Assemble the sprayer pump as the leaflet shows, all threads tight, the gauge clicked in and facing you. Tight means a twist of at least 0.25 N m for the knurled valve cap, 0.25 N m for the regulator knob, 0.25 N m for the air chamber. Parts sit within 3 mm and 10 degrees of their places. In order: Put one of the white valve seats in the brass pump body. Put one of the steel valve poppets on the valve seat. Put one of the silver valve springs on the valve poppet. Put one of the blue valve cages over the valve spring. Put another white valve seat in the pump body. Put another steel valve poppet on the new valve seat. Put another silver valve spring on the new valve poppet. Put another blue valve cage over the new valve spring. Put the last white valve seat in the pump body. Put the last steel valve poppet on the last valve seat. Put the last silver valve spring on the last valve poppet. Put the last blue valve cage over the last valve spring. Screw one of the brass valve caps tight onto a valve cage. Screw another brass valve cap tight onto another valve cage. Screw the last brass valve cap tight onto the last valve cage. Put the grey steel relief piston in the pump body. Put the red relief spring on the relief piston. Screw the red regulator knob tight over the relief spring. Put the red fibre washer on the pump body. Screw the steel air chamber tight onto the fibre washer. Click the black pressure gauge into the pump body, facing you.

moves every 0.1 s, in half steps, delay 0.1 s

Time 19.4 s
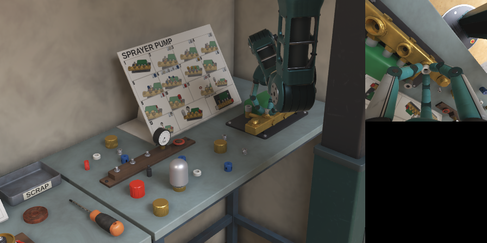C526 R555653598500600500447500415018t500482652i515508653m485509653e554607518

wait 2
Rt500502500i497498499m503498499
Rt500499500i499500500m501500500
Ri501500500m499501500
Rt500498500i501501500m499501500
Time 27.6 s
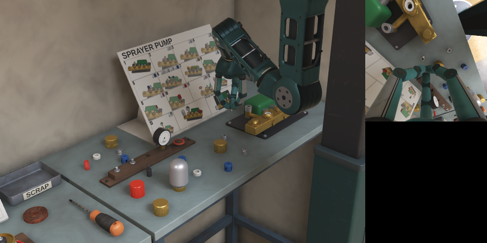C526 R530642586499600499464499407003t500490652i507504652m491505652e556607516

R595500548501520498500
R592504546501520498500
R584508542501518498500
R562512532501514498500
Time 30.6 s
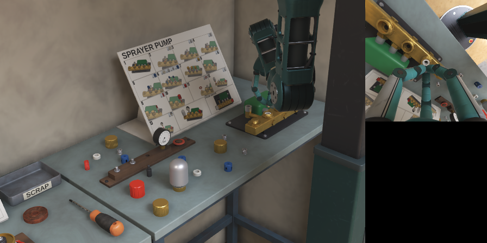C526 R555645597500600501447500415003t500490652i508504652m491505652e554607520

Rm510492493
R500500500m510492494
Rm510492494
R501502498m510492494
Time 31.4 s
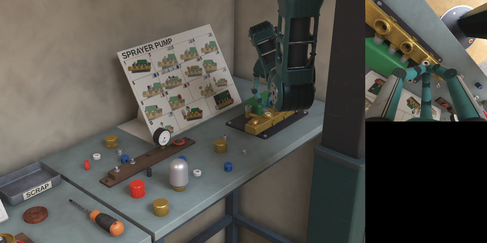C526 R555649598500600500447500415003t500490652i508504652m491505652e554607519

R500518500m510492493
R500512500m510492493
R500510500m510492493
R500510500m510492494
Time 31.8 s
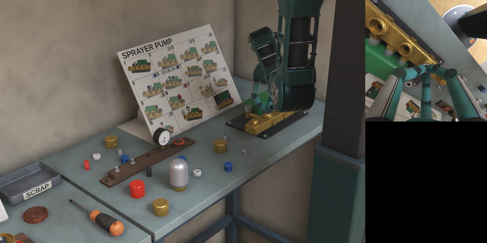C526 R555652598500600501447501415003t500490652i508504652m491505651e554607518

Rm510492494
R500510500497500500500m510492494
Rm510492494
Rm510492494
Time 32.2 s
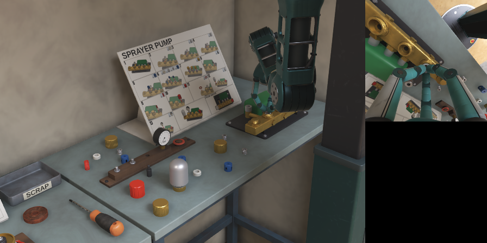C526 R555652598500600500447500415003t500490652i508504652m491505651e554607518

R500508500m510492494
R500500500m510492494
R500490500m510492494
R500474500m510492494
R500462500m510492493
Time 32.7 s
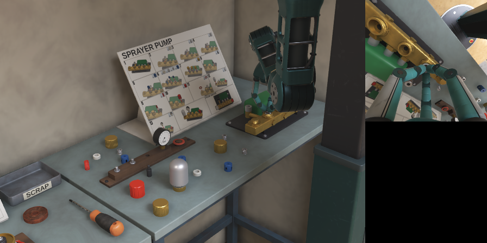C526 R555650598500600500447500415003t500490652i508504652m490505652e554607519

R498468499i490495494m510492493
R498480499i490495494m510492493
R500492500i490495494m510492494
Rt499508496i490495494m510492494
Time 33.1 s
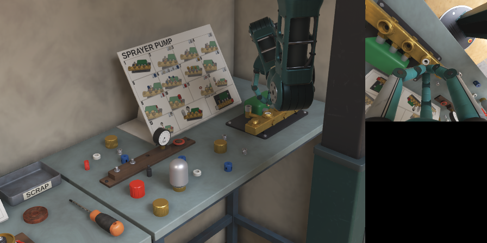C526 R555645598500600500447500415003t500490652i508504652m491505652e554607520

Rt499508496i490495494m510492493
Rt499508496i490495494m510492493
R500502500t499508496i490495494m510492493
R500516500t499508496m510492494
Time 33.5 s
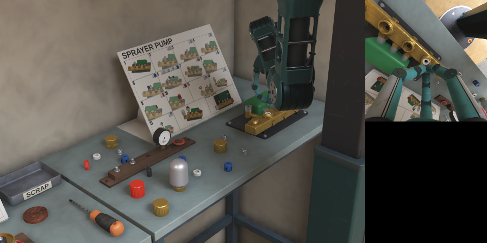C526 R555645598500600500447500415003t500490652i508504652m491505652e554607520

R500528500t499506498i493497497m507494496
R500530500i493497497m507494496
R500526500t499506497i493497497m508494495
R500518500i493497496m508494495
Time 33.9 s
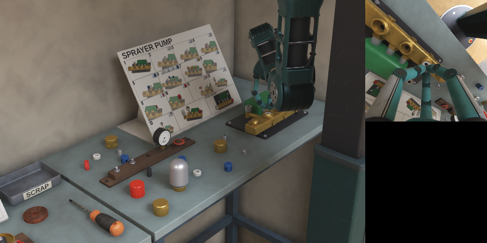C526 R555651598500600500447500415004t500490653i508505653m491505652e554607519

R500512500i493497496m508494495
R500508500i493497496m507494495
R501510498i492496496m507494496
Rt499507496i491495495m508493495
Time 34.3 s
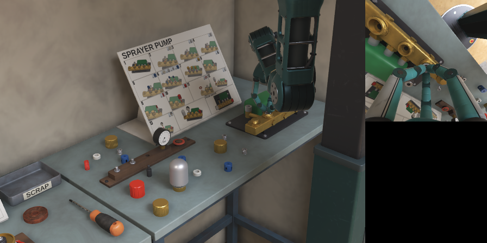C526 R555652598500600500447500415003t500490652i508505653m491505651e554607519

Rt499508496i489495494m509493494
R500510500t499508496i489494494m510492494
Rt499508496i489495494m510492494
Rt499508496i489495494m510492494
R500506500t499508496i489495494m510492494
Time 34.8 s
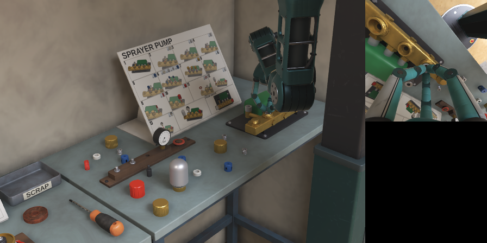C526 R555652598500600500447500415003t500490652i508505652m491505651e554607519

R500498500t499508496i489495494m510492494
R500486500t499508496i489495494m510492494
R500470500i490495495m510493495
R500462500t499506498i493497497m507494496
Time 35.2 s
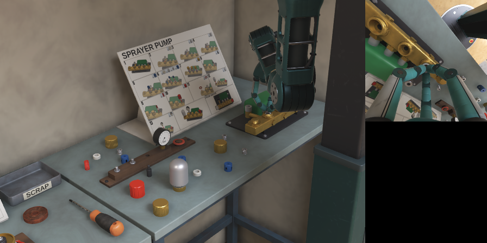C526 R555650598500600500447500415003t500490652i508505652m491505651e554607519

R498470499i493497497m507494496
R500484500i492497496m507494495
R500494500i492497496m507494496
Ri492497496m507494496
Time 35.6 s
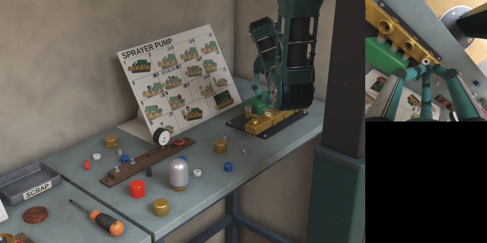C526 R555645598500600500447500415003t500490653i508505653m491505652e554607520

Ri492497496m507494496
Ri492497496m507494496
R500504500i492497496m507494496
R503518500i492497496m507494496
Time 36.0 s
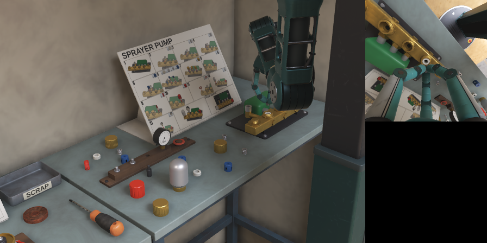C526 R555645598500600500447500415003t500490653i508505653m491505652e554607520

R504530498i492497496m507494496
R501532498i492497496m507494496
R500524500i492497496m507494496
R500516500i492497496m507494496
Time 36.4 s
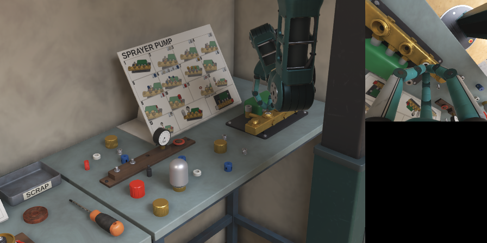C526 R556651598500600500447500415003t500490653i508505653m491505652e554607519

R500512500i492497496m507494496
R500510500
R500506500
hold
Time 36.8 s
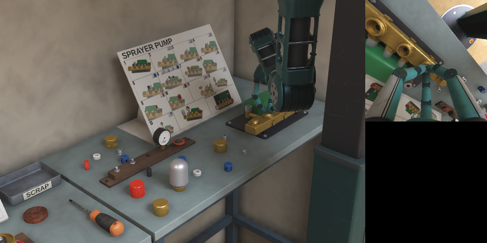C526 R556653598500600500447500415003t500490653i508505653m491505652e554607518

hold
Rt500504498i495498497m505496497
Rt500501499i499499499m501499499
Rt500499500i501500500m499500500
R500502500t500498500i501501500m499501500
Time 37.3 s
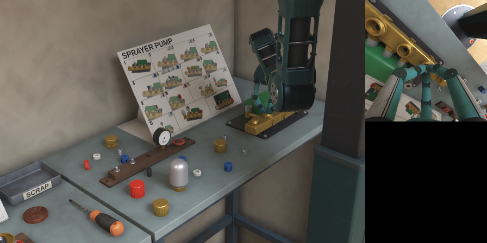C526 R556653598500600500447500415005t500489653i509505653m490506652e554607518

Rt500498500i502501500m498501500
Rt500497500i503502500m498501500
Rt500495500i506503500m496502500
Rt500495500i506504500
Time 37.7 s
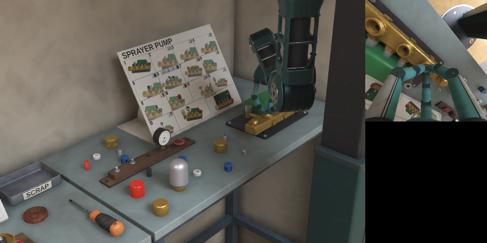C526 R556653598500600500447500415010t500486652i511506652m488507652e554607518

Rt500497500i506503500
Rm497502500
R500496500t500501500i500500501
R498480499i498499500
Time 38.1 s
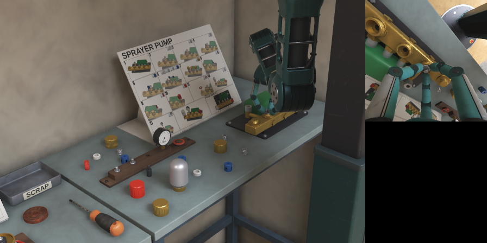C526 R556653598500600500447500415018t500483652i516509652m485509652e554607518

R493468499t500495500i503502500m495503500
R475472495t500494500m496502500
R455486489
R431504483500502500500
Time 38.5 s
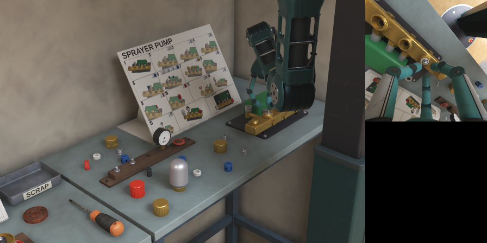C526 R550648596500600500447500415026t500479652i518511652m481511652e554607519

R417516479t500499500
R413520473
R417522469
R418526464
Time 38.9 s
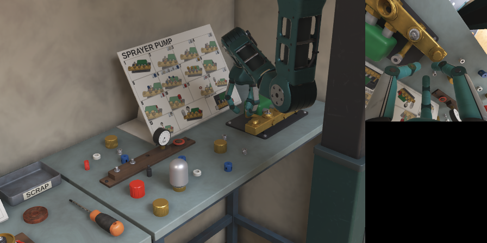C526 R532652591501600500447501416028t500478652i519511652m480511652e554607519

R428528465
R451528475
R473524486
hold
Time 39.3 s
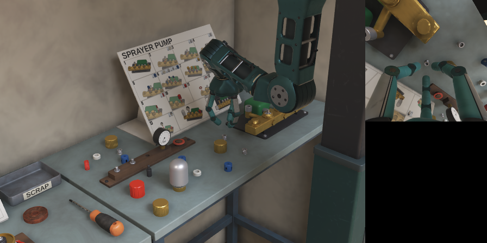C526 R521658585500600500447501416028t500478652i519511652m480511652e554607520

hold
R500500500
hold
R500506500
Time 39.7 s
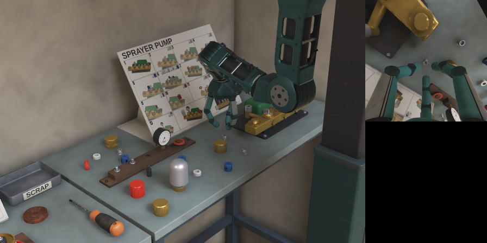C526 R520658585500600500446500416028t500478652i519511652m480511652e554607520

R500520500
R500534500
R499540502
R500538500t500504500i497498500m503498500
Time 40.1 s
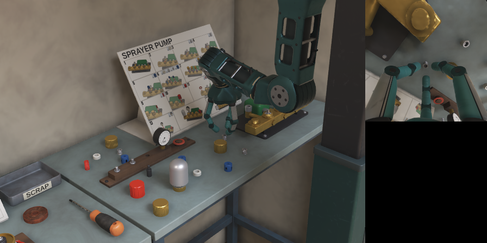C526 R520664585500600500447500415028t500478652i519511652m480511652e554607520

R500526500t500505500i496498500
R500514500t500505500i496498500m504498500
Rt500505500i496497500m504498500
Rt500505500i496497500m504498500
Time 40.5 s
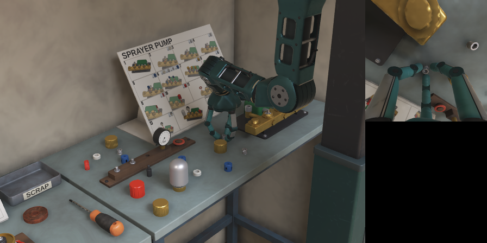C526 R520668585500600500447500415018t500483652i515509653m484509652e554607520

Rt500505500i496497500m504498500
Rt500505500i495497500m504498500
Rt500501500i499499500m501500500
Rt500503498i495497497m504497498
Rt500507496i491495494m509495495
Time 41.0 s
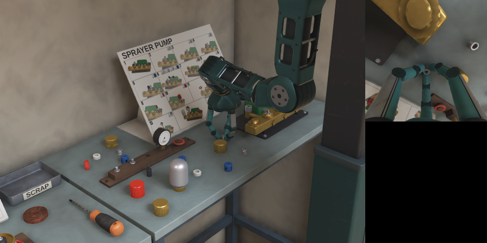C526 R520668585500600500447500415012t500487653i512507654m486508653e554607520

Rt500509495i488493493m511493493
Ri489494494
hold
R500496500
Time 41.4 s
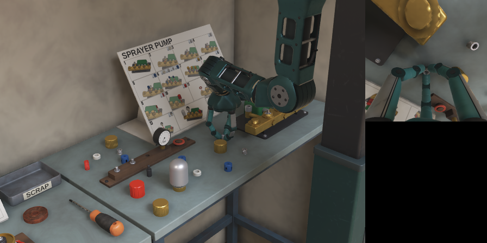C526 R520668585500600500447500415010t500488652i511507652m487507652e554607520

R502482501m510494495
R507466503
R521454512
R538446520
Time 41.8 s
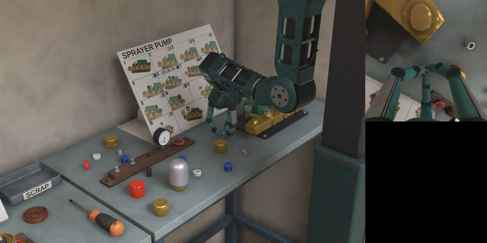C526 R522663586500600500447500415010t500488652i511506652m487507652e554607520

R559444529
R576446536
R586448537
R588448531
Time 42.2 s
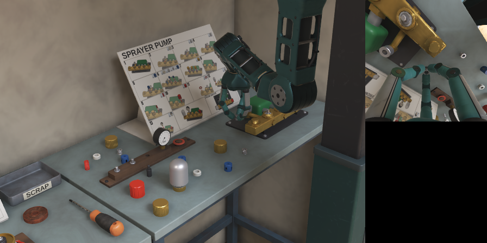C526 R535651592499600500447499415010t500488652i511506652m487507652e554607519

R585452525
R577462519
R554484513
R531500507
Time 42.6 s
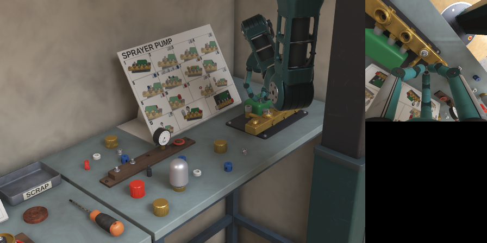C526 R553642597499600500446500416010t500488652i511506652m487507652e554607521

R513504503
hold
hold
R500512500
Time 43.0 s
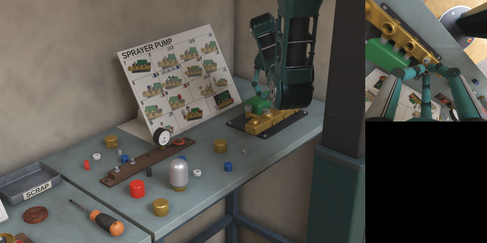C526 R556642598500600500447500415010t500488652i511506652m487507652e554607521

R500526500
R501534498
R500534500
R500526500
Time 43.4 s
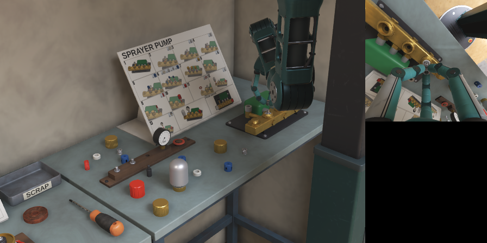C526 R556648598500600500447500415010t500488652i511506652m487507652e554607519

R500518500
R500512500
R500510500
hold
